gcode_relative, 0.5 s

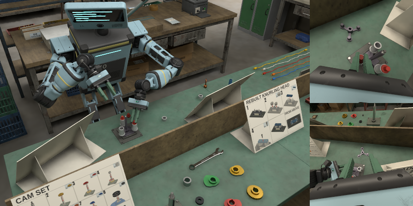R 561 -168 329, 65 25 -71, 37 -93 0, 46. L 545 -33 97, 46 -53 -72, -76 -65 0, 13. Base. Camera 1640 -551 1130, -69 41 -60, 51 86 0

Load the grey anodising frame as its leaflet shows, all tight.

T1 G91 G1 X-0.5 Y0.0 Z-0.5 A0.0 B0.0 C0.0 S43.0
T2 G91 G1 X-0.7 Y0.3 Z0.2 A0.4 B0.6 C0.0 S44.6
